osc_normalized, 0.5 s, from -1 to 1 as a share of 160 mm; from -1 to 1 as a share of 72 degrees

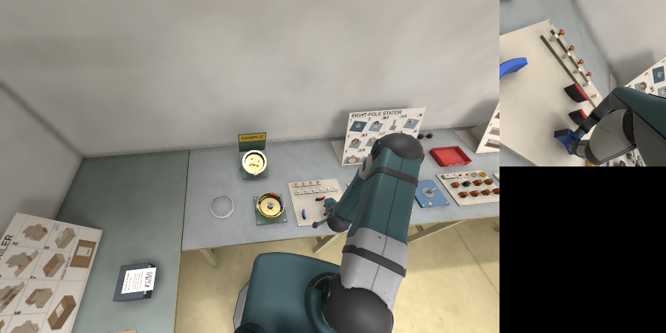R 469 -95 837, 9 -31 -95, 99 16 4, 0, tips 15 37 124, 16 56 126, 6 44 65. Base. Head 14 55. Camera 10 190 1758, 56 14 -82, 24 -97 0

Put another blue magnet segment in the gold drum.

[0.033, 0.283, 0.338, -0.002, -0.005, 0.087, 1.00, 0.000, 0.000, 0.000, 0.000, 0.000, 0.000, 0.000, 0.007, -0.007, 0.000, 0.000, 0.000, 0.000, 0.000]
